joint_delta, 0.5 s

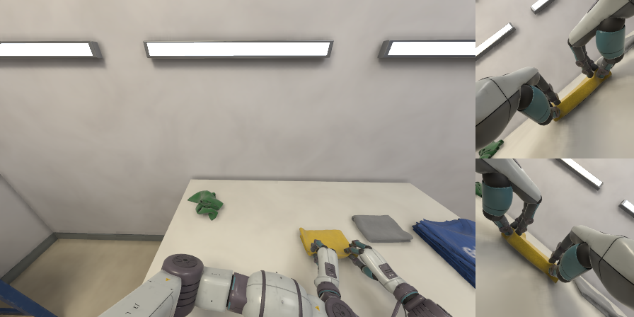R joints -16 46 10 109 -5 4 42, 550 -479 841, 70 4 -72, 69 23 69, 3, tips 22 46 153, 31 70 156, 6 69 153. L joints 63 -2 -103 92 -35 -88 89, 551 -334 843, 70 -7 -71, -68 26 -69, 1, tips 21 -47 152, 31 -68 156, 6 -68 153. Torso joints 525. Base. Head 0 30. Camera 172 0 1525, 87 0 -50, 0 -100 0

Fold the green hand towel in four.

R500500499499499500499523t499488501i499511498m500512501 L499500499499500500500524t500512502i499487499m500487501 B500500500 E500501
